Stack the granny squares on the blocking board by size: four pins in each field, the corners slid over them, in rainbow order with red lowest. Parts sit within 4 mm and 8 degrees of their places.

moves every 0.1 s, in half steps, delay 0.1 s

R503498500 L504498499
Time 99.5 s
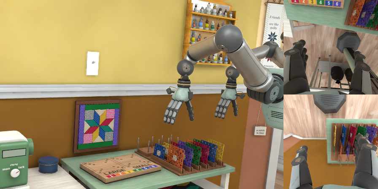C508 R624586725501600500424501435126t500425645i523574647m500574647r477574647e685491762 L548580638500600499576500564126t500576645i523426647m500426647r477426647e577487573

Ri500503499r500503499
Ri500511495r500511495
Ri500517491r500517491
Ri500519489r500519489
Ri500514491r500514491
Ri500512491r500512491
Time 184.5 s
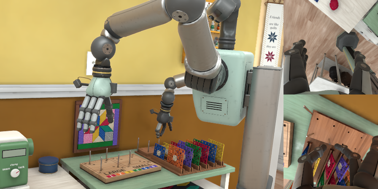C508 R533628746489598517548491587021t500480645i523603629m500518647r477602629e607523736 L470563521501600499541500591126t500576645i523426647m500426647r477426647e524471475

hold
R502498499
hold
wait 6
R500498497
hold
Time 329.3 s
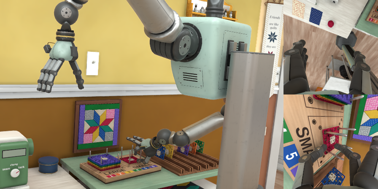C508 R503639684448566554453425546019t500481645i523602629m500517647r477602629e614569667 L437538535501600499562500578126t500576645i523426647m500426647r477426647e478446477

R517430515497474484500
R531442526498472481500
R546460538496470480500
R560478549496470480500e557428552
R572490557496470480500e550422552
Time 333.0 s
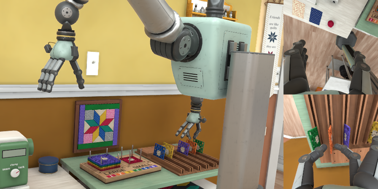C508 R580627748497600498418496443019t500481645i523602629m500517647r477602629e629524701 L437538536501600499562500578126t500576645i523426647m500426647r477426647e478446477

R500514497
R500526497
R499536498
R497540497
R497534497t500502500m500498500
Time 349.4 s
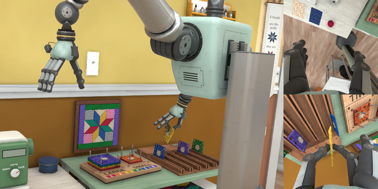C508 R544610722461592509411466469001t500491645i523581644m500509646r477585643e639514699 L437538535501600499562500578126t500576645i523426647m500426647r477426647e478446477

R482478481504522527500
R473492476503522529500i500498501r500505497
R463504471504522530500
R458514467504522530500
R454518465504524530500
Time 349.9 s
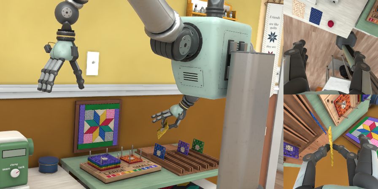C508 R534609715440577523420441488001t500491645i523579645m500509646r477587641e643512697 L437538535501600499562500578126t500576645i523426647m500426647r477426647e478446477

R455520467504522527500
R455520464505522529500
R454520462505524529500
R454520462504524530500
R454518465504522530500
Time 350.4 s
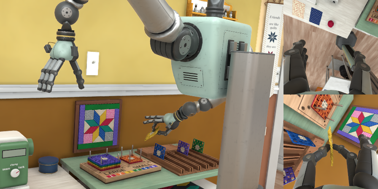C508 R522614707430560538435424501001t500491645i523579645m500509646r477588641e641534689 L437538535501600499562500578126t500576645i523426647m500426647r477426647e478446477

R453520464505524529500
R454518465504524527500e462602433
R453520461504524530500e452598428
R453518464505524529500
R453518464505524529500
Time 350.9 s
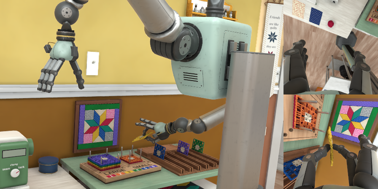C508 R509619698427539556459409510001t500491645i523579645m500509646r477588641e630561670 L437538535501600499562500578126t500576645i523426647m500426647r477426647e478446477

R454518465504524530500
R456522468503522529500
R462524472504522527500
R475526479503520523500
R488528489502516519500
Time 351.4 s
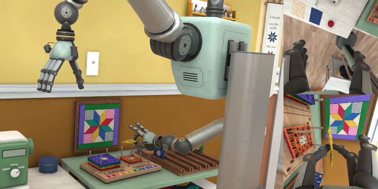C508 R498625690434519572486402513001t500491645i523579645m500509646r477588641e611578647 L437538535501600499562500578126t500576645i523426647m500426647r477426647e478446477

R499520498502508512500
R503510500501504504500
R504504502
hold
hold
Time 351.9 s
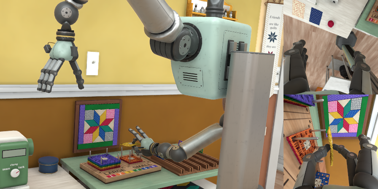C508 R497628690436515576491401512001t500491645i523579645m500509646r477588641e606579643 L437538535501600499562500578126t500576645i523426647m500426647r477426647e478446477

hold
hold
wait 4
R504500502
hold
hold
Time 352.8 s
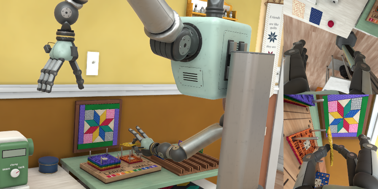C508 R498628690436515576491401513001t500491645i523579645m500509646r477588641e607579643 L437538535501600499562500578126t500576645i523426647m500426647r477426647e478446477

hold
R504502499503500503500
R504506499506500508500
R503512500512500511500
R503516500514500511500
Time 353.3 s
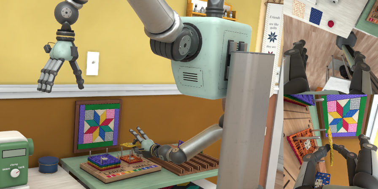C508 R498630690436508576496400508001t500491645i523579645m500509646r477588641e603580640 L437538535501600499562500578126t500576645i523426647m500426647r477426647e478446477

R504516499511500507500
R503514500505500503500
R503514500
R503514500
R503514500
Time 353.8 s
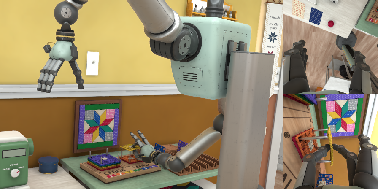C508 R498635690435502576500400502001t500491645i523579645m500509646r477588641e597581637 L437538535501600499562500578126t500576645i523426647m500426647r477426647e478446477

R503514500
R503510500
R503504500
hold
hold
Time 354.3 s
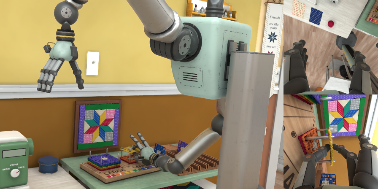C508 R498637690435502576500400502001t500491645i523579645m500509646r477588641e596581635 L437538535501600499562500578126t500576645i523426647m500426647r477426647e478446477

hold
R502506499496500498500
R502510499491500492500
R501510502484500487500
R503508503479500484500t500509496m500485493
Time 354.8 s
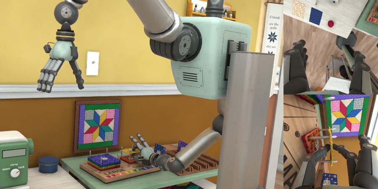C508 R498639690436511576494401509001t500491645i523579645m500509646r477588641e599581637 L437538535501600499562500578126t500576645i523426647m500426647r477426647e478446477

R503506503478500482500t500503499m500495498e535492534
R500504503478500482500t500499500m500501500r500501500
R498502504478500482500
R499500506478500482500t500499500
R499500506479498481500t500499500m500500499
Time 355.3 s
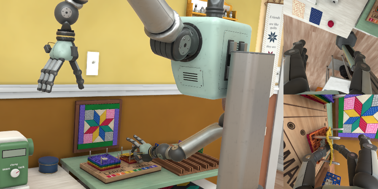C508 R497641691440537571477407530005t500489645i523579645m500511647r477588641e607579645 L437538535501600499562500578126t500576645i523426647m500426647r477426647e478446477

R500500503478498482500t500497500m500503500r500499501
R504500499478500482500t500492500i500508496m500507500r500504497
R511500494478500482500t500491499i500514492m500507500r500509493
R517500483482500484500t500494500i500514492m500504500r500507495
R524500476488500489500i500512492m500501500r500513490e517496505
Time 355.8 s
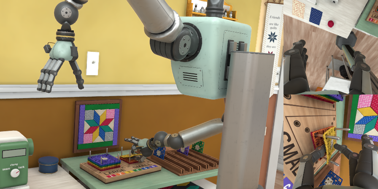C508 R499641689448560560462420547018t500482645i523590639m500518646r477591639e611577649 L437538535501600499562500578126t500576645i523426647m500426647r477426647e478446477

R525500474493500495500i500509493
R521500478i500508493r500507494
R511500488i500507494r500504497
Ri500507494
Ri500504496
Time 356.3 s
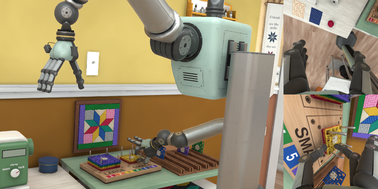C508 R503642684449563559460422549019t500481645i523601630m500517646r477601630e614577648 L437538535501600499562500578126t500576645i523426647m500426647r477426647e478446477

Ri500502498
hold
hold
R503490500499498498500
R503478500499494496500
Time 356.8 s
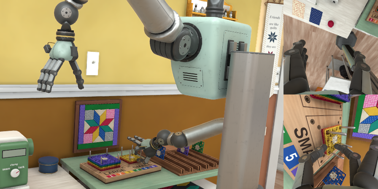C508 R503641684449563558459423549019t500481645i523602630m500517646r477602629e614576649 L437538535501600499562500578126t500576645i523426647m500426647r477426647e478446477

R503458500499488493500
R505442503500482490500
R510432510499478486500
R522430518496474483500
R539446533496472483500
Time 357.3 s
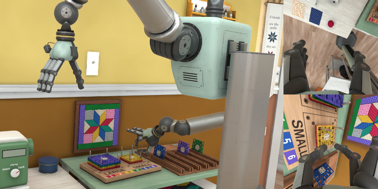C508 R505626686447570548443429541019t500481645i523602629m500517646r477602629e623570659 L437538535501600499562500578126t500576645i523426647m500426647r477426647e478446477

R559466547498470481500
R572486557496470480500e563442549
R582496563496470480500e554436551
R584500566496472480500e543434553
R587500569495470478500e535426559
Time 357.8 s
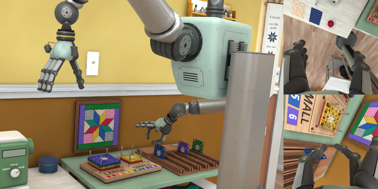C508 R526621703451581531420444520019t500481645i523602629m500517646r477602629e639554673 L437538535501600499562500578126t500576645i523426647m500426647r477426647e478446477

R587500569495470478500e528422560
R585500567495470478500
R585498567496470480500
R587496569496470480500
R585498567496470480500
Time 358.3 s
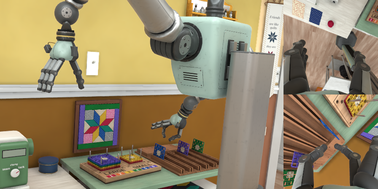C508 R547622720460590517409459499019t500481645i523602629m500517646r477602629e645533687 L437538535501600499562500578126t500576645i523426647m500426647r477426647e478446477

R581498566496470480500
R584498566498470478500
R583498564498470478500
R582498567498470478500
R581498566498472478500
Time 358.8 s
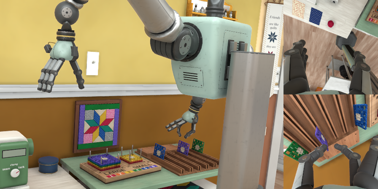C508 R572622740476597504407479470019t500481645i523602629m500517646r477602629e643523694 L437538536501600499562500578126t500576645i523426647m500426647r477426647e478446477

R583498564498472478500
R580498561498472481500
R570500552499474483500
R557504542499478483500
R537514527499482486500
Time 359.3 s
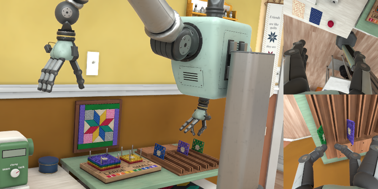C508 R591623755492600498415493448019t500481645i523602629m500517646r477602629e634524699 L437538536501600499562500578126t500576645i523426647m500426647r477426647e478446477

R520522515500484490500
R509520505499490493500
R504512499501496494500
R502504499
hold
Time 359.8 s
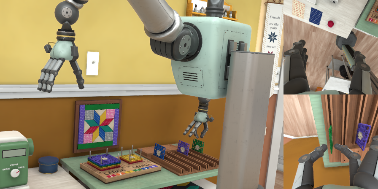C508 R593627757497600497418496443019t500481645i523602629m500517646r477602629e628527700 L437538536501600499562500578126t500576645i523426647m500426647r477426647e478446477

R500498497
hold
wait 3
R499498496
hold
R499496496
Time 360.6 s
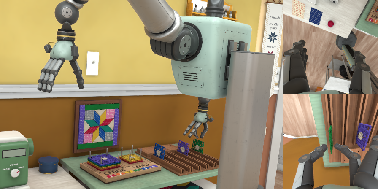C508 R592628756497600498418496443019t500481645i523602629m500517646r477602629e628527700 L437538536501600499562500578126t500576645i523426647m500426647r477426647e478446477

hold
hold
hold
R502506499
R502514499
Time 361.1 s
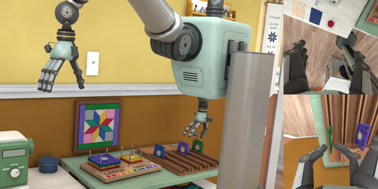C508 R592628756497600498418496443019t500481645i523602629m500517646r477602629e628527700 L437538536501600499562500578126t500576645i523426647m500426647r477426647e478446477

R499526498
R499534498
R499536498
R500534497t500502500m500499500
R502524499t500505500m500496500
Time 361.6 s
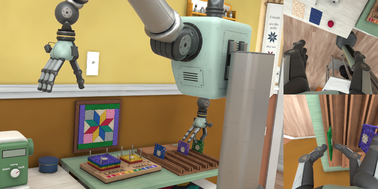C508 R592637756497600497418496443018t500481645i523602629m500517646r477602629e624532700 L437538536501600499562500578126t500576645i523426647m500426647r477426647e478446477

R500516497
Rt500505500m500496500
R500500497t500505500m500495500
Rt500505500
Rt500505500m500495500
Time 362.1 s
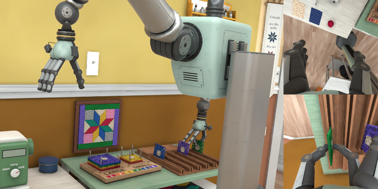C508 R592639756497600497418496443006t500488645i523602629m500511647r477602629e622533699 L437538536501600499562500578126t500576645i523426647m500426647r477426647e478446477

Rt500505500m500495500
Rt500502499m500495498
R502496499t500507496i500496503m500488494r500496503
R500488497t500511494i500494505m500482490r500494505
R500476497t500512494i500494505m500482491r500494505
